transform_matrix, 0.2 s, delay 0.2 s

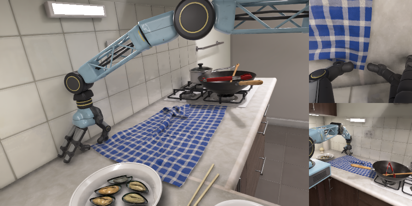R 949 292 -3, 1 2 -100, 22 97 2, 34, tips 0 -29 157, 30 125 157, 0 27 160, -30 124 157. Camera 310 746 390, 53 -79 -31, -84 -52 -12
matrix: -0.975 0.223 0.009 0.949 0.224 0.975 0.017 0.292 -0.005 0.019 -1.000 -0.003; gripper: 0.034; thumb: 0.000 -0.029 0.157; index: 0.030 0.125 0.157; middle: 0.000 0.027 0.160; ring: -0.030 0.124 0.157

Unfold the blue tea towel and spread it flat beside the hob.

matrix: -0.975 0.223 0.008 0.949 0.223 0.975 0.020 0.292 -0.004 0.021 -1.000 -0.002; gripper: 0.030; thumb: 0.000 -0.026 0.159; middle: 0.000 0.024 0.160
